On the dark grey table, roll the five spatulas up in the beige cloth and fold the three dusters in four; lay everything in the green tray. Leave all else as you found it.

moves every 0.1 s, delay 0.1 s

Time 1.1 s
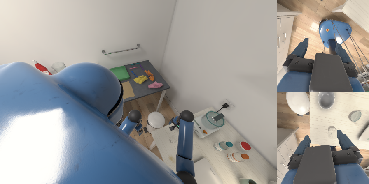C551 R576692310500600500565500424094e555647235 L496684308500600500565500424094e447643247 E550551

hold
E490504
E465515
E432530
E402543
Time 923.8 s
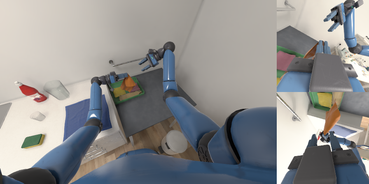C552 R507612400425566502540549423045e551615330 L480622390594501533530455416006e437634293 E490552

R502500500511492500500 L499499499487500499500
R501501499512491500500 L499499500487500500500
R501501499513491500500 L499498499487500500500
R501501499513491500500 L499498499487500500500
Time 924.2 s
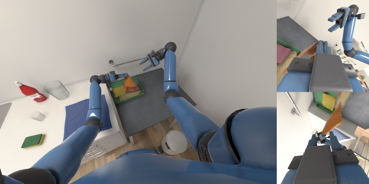C552 R508612400424565504550562440045e552615329 L480622390594507533530439427006e437634293 E490552

R502501499513491500500 L499499499487499500500
R502501498513491500500 L498499499486499501500
R502502498513491500500 L498499499486499501500
R502503498513490500500 L499499499486498500500
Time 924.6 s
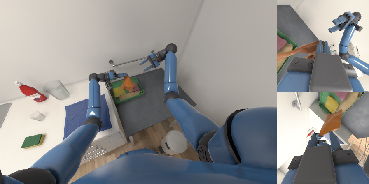C552 R509612399423564506557572461045e553617328 L479621390594514531531425441006e436633294 E490552

R503502498514490500500 L499499499486498500500
R503502498514491500500 L499498498487498501500
R503503497514491500500 L499498499487497501500
R503503497515490499500 L499498499486496501500
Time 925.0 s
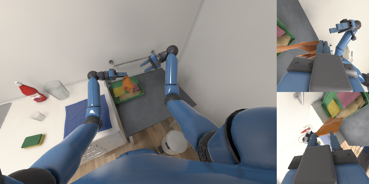C552 R510614398422563509561578485045e554619326 L478621389593522531534415459006e436632295 E490552

R503503497515490499500 L499499499486497501500
R504504497514491499500 L499499498486497501500
R504504498514491499500 L499499499486496501500
R504503498515490499500 L499499499486495501500
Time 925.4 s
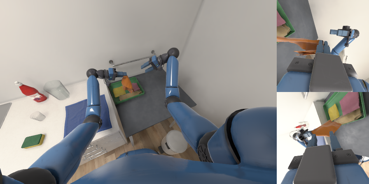C552 R512615397422562511563577512045e555622324 L478620389590530531536409481005e436631297 E490552

R504504497515490499500 L499498499487495501500
R504504496515491499500 L498498499487495501500
R504504497515491499500 L498499498487495501500
R504504497514491498500 L499499498487494501500
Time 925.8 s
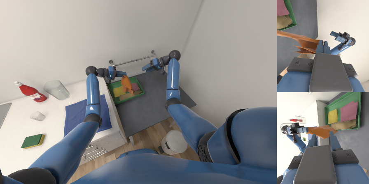C552 R513617396421560514560570539045e556625321 L477620389588537531539408503005e436630298 E490552

R504504497514491498500 L499499499487494501500
R505504497515491499500 L499498499487494501500
R505504497515491499500 L499498499488493501500
R504504497514492498500 L499499499488493501500
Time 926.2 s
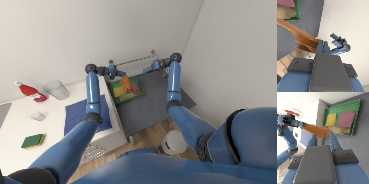C552 R515619395420558516554557562045e557628319 L477620388584545531539411525005e437629299 E490552

R504504497514492498500 L499499499488493500500
R504504497515492498500 L498498499488493500500
R503504497514492498500 L498499499489493500500
R504503497514492497500 L499499499489492500500
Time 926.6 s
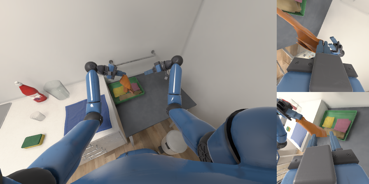C552 R517621394420557519547539579045e558630316 L476619388580551531535418544005e438628300 E490552

R504504497514492497500 L499499499489492500500
R504504497513492498500 L499499499490493500500
R504503497513492498500 L500499499490493500500
R503503498513492497500 L500499499490492500500
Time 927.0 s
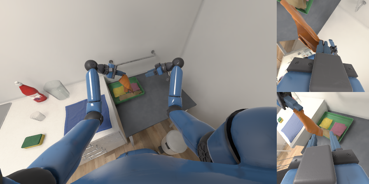C552 R519623393420556521538520590045e558633313 L475619388577556531529426561005e438627301 E490552

R503503498512493497500 L499499499490492500500
R503503498512493498500 L499499499490492499500
R503503498512493498500 L499499499491492499500
R502502498512493497500 L499499499492492499500
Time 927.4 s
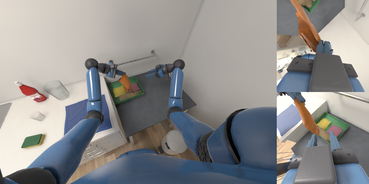C552 R520625392419555522527501596045e559634311 L475619387573560532520437575005e439626302 E490552

R502502498511493497500 L499498499492493499500
R502502498511494498500 L499499499492493498500
R502502499510494498500 L500500500492493498500
R502501499510494497500 L500500500492493498500
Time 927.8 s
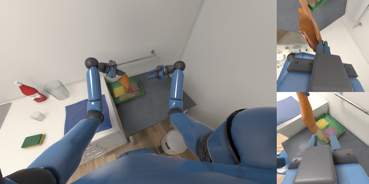C552 R521626391419554524517483597045e559635310 L475619387571563532510446584005e439626302 E490552

R501500499510494497500 L500499500492493498500
R501500499509494498500 L500499499493493498500
R501500499507495498500 L500499499494494497500
R500500499504497498500 L500500499496497498500
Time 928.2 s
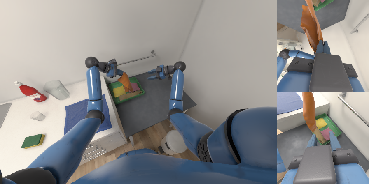C552 R522626391419554524507469595045e560636309 L475618387569564532499456590005e440626302 E490552

R499500500502499499500
hold
hold
hold
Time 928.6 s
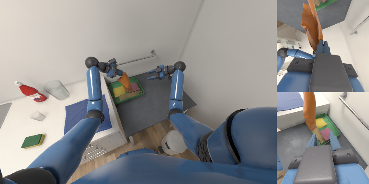C552 R521626391420554524505466594045e559636309 L475618387570564532497458591005e440626302 E490552

hold
hold
hold
hold
hold
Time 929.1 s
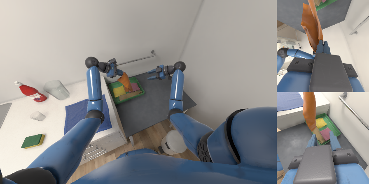C552 R521626391420554524505466594045e559636309 L475618387570564532497458591005e440626302 E490552

hold
R499500497499501501505 L500500501501500503500
R497502495499503502500 L499501502501501506500
R495503493499505503500 L499502502501502508500
R494504491498506504500 L499503502502502511500
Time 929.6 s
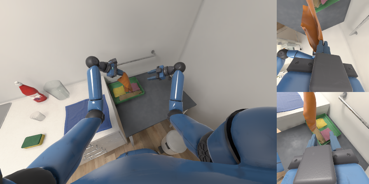C552 R521626390419553525508467594045e559637308 L475619387567567532500457590005e440625303 E490552

R493504490498506505500 L499503503503502513500
R493504491498506505500 L499503503502503513500
R493505491498506504500 L499503503502503512500
R493505490498506504500 L498503503502502512500
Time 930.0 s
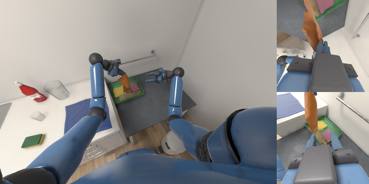C552 R518628386419549532519471594050e558642300 L474620389555577532511455589005e444622306 E490552

R493504490498506504500 L499502503503502512500
R493504491498506504500 L498502503503503512500
R494505491498506504500 L499503503502503512500
R494505490498506504500 L498503503502502513500
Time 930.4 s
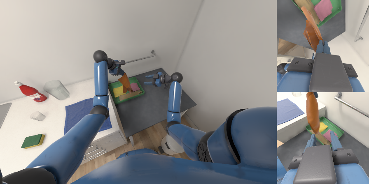C552 R515631382419545538529475592050e556646292 L473622390542584533523455586005e447620307 E490552

R493504490498506505500 L498502503502503513500
R493504491498506505500 L499502503502503512500
R492504492498506504500 L499502502502504512500
R490504492498506504500 L499502501501505512500
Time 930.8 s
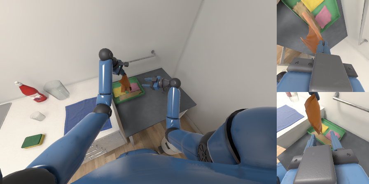C552 R512633378420541544539480590050e554650284 L473623392527590534535458584005e452618308 E490552

R489505492498506504500 L499501501500505512500
R489505493497506504500 L499501501500504512500
R490504493498506504500 L499501501501504512500
R490504493498506504500 L500501501501505512500
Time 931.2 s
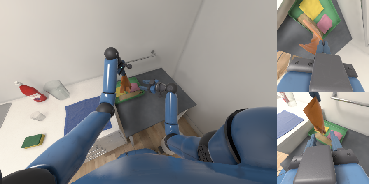C552 R507635375422538550549486586050e552652276 L472624393512593534548465580004e456617309 E490552

R490504492498505504500 L499501501500505512500
R489505492498505504500 L499501500500505512500
R489505493498506504500 L499501501500505512500
R490505493498506504500 L499501501500505512500
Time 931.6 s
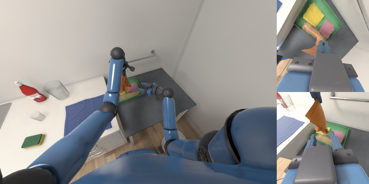C552 R503637372424535556557492582050e551654268 L472625393497594534560474576004e460616309 E490552

R490504492498506504500 L499501501501505512500
R490504493498506504500 L500501501501505511500
R492504494499505504500 L500500501500504509500
R494502496499503503500 L499499501500503507500
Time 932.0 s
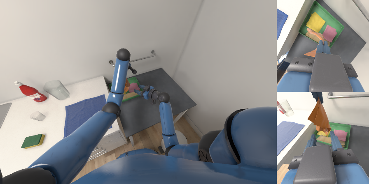C552 R498639369428532562565498576050e551654261 L471625394483592535569485571004e465615308 E490552

R497501498
hold
hold
hold
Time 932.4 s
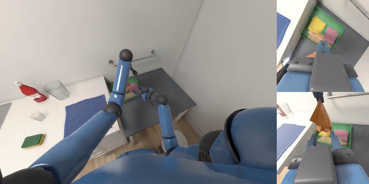C552 R497640368429531563567501575050e551654259 L471625394479591536572490569004e466615308 E490552

hold
hold
hold
L500500500
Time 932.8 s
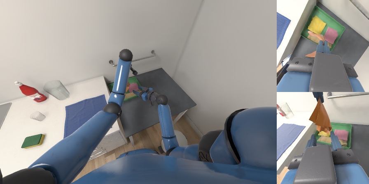C552 R497640368429531563567501575050e551654259 L471625394479591536571489569004e466615308 E490552

hold
hold
hold
hold
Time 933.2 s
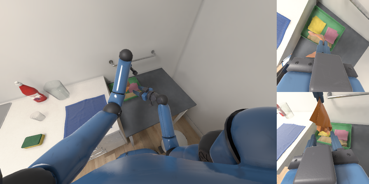C552 R497640368429531563567501575050e551654259 L471625394479591536571489569004e466615308 E490552

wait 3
R499499499500501500528
R497498500501503501500
R495497500503505502500
R493494500504507503500
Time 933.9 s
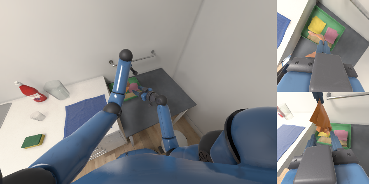C552 R496639368431529566569500572055e551654258 L471625394479591536571489569004e466615308 E490552

R491492500505509504500
R489492501506510504500
R490493500506509504500
R492494500505508504500
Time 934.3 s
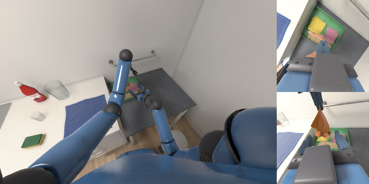C552 R492636368439520577578499562078e552655254 L471625394479591536571489569004e466615308 E490552

R494495500504506503500
R495496500503505503500
R495496500503505502500
R494496501503505502500
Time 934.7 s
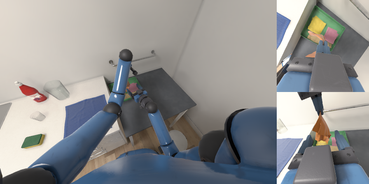C552 R489634368446513583584500555078e553655252 L471625394479591536571489569004e466615308 E490552

R494495503503505502500
R493495504503505502500
R493496504502505501500
R493496503503505501500
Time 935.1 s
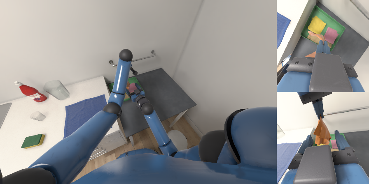C552 R486633370452508587588500548078e553655253 L471625394479591536571489569004e466615308 E490552

R493496503503505502500
R493496504503506502500
R493495505503506501500
R492496509503504501500
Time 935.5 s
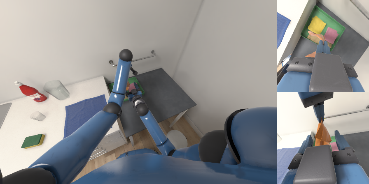C552 R483631371460502591591500540078e551655256 L471625394479591536571489569004e466615308 E490552

R491497514502504501500
R492498517501503501500
R492499518
R493499519501501500500
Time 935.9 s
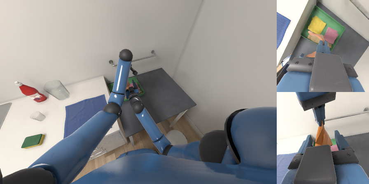C552 R479630378464499593593500536078e547654261 L471625394479591536571489569004e466615308 E490552

R494499518501502500500
R495500514
R496500510
R498499505
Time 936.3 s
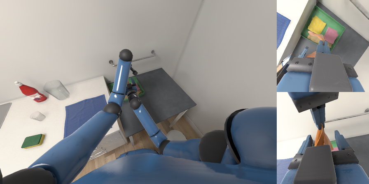C552 R477630385466498594594500534078e542653267 L471625394479591536571489569004e466615308 E490552

R499499501
hold
hold
R500500500500500500495
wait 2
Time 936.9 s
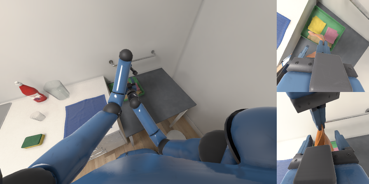C552 R476630386466498594594500534078e541653269 L471625394479591536571489569004e466615308 E490552

hold
R500499499500500501495
hold
R500500500500500500495
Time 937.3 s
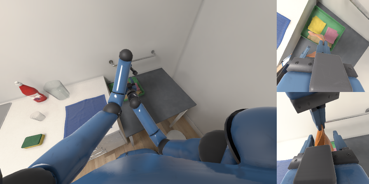C552 R476630386466498594594500534068e541653269 L471625394479591536571489569004e466615308 E490552

hold
R501500500500500500495
hold
R500500500500500500495
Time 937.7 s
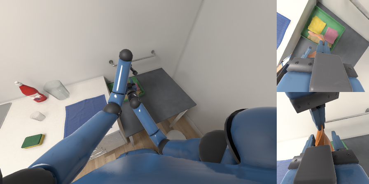C552 R476630386466498594594500534058e542653269 L471625394479591536571489569004e466615308 E490552

hold
R500499499500500500495
hold
R500500500500500500495
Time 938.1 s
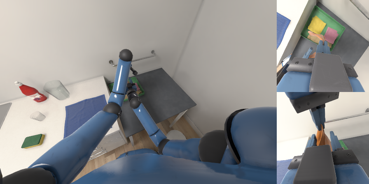C552 R476630386466498594594500534048e542653269 L471625394479591536571489569004e466615308 E490552

hold
R500499500500500500495
hold
R500500499500500500495
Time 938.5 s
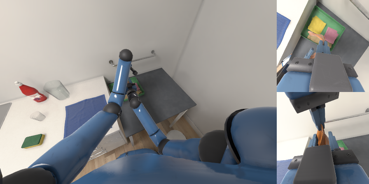C552 R476630386466498594594500534038e541653269 L471625394479591536571489569004e466615308 E490552

hold
R500500500500500500495
hold
R500499500500500500495
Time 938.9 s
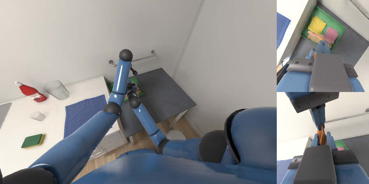C552 R476630386466498594594500534028e542653269 L471625394479591536571489569004e466615308 E490552

hold
R500499500500500500495
hold
R500500499500500500495
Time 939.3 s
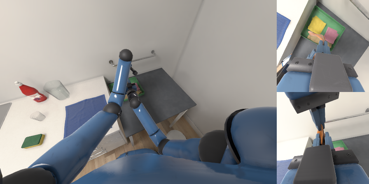C552 R476629386466498594594500534018e541653269 L471625394479591536571489569004e466615308 E490552

hold
R500500500500500500497
hold
hold
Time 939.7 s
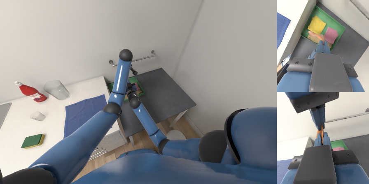C552 R476630386466498594594500534010e541653269 L471625394479591536571489569004e466615308 E490552

hold
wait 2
R501500500500498498500 L501500500500499498500
R502500501501496496500 L501500500501498496500
R503500501501496496500 L501500501501498495500
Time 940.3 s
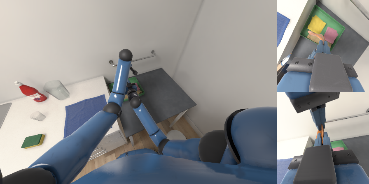C552 R476630386464499593593498536010e542653269 L471625394480591536570488570004e466615308 E490552

R502500501500496497500 L502500501500499496500
R502500501500496497500 L502500500500499496500
R502499501500497497500 L501500500501499496500
R502500501500497497500 L501500500501499496500
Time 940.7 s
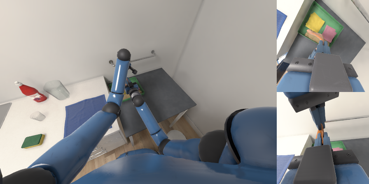C552 R477630387458501591591493542010e543653269 L472625394485592536568483571004e464615308 E490552

R502500501500496497500 L501499500500499496500
R502500501500496497500 L501499501500498496500
R502500501500496497500 L501500501501498496500
R502500502501496497500 L501500501501499496500
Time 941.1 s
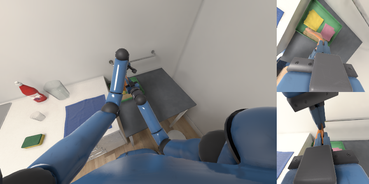C552 R478630387453503588588489547010e543653269 L473625395490593537565478573004e463615309 E490552

R502500502501496497500 L501500500501499496500
R502500501500496497500 L501499500501498496500
R502500501500495496500 L502500500501498495500
R503500503500493495500 L503500501501498494500
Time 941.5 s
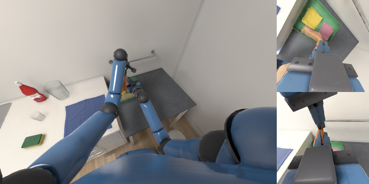C552 R479630388448504585584485552010e544653270 L473625395495592538562473574004e462616308 E490552

R505501504501492494500 L503500502501497492500
R505501504501491493500 L502500502501497491500
R505500504501490493500 L502500501501497491500
R504500504501490493500 L503499501501497491500
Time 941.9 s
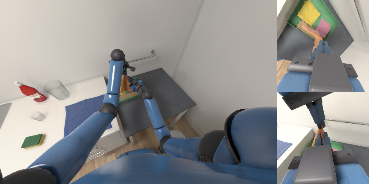C552 R481631390438509578575477562010e544652273 L474626396505592539555465576004e460617308 E490552

R504501504501491493500 L504499501501497492500
R505500504501491494500 L503500501500496492500
R505500504500491494500 L503500501500496492500
R505500504500491494500 L503500501499497493500
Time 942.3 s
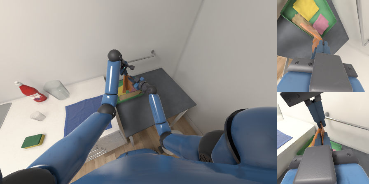C552 R483631392429514568562469572010e545651279 L476626396514590540545458579004e457618308 E490552

R504501504500491494500 L503500501498497494500
R504501505499491495500 L503499501498496494500
R504500505499491495500 L503499500498496494500
R504500505499492495500 L503499500498497494500
